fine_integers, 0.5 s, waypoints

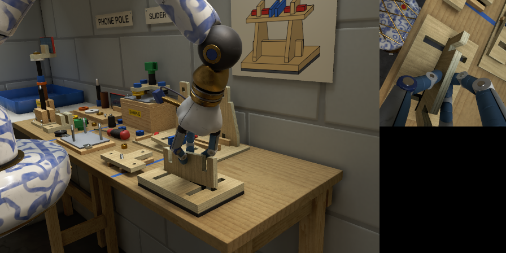R 423 -164 75, 0 45 -89, 100 6 3, 10, tips 0 -9 147, 7 13 146, -7 13 146. Base. Camera 35 -722 331, 56 78 -27, 81 -59 -5
42302,-16406,7509,-18980,-20402,-4836,982,0,-888,14681,690,1343,14584,-749,1271,14596,0,0,0

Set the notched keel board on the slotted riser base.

41819,-16255,6725,-18917,-20725,-6012,0,0,1979,12614,-20,-167,13958,210,-583,13697,-5,-1,0
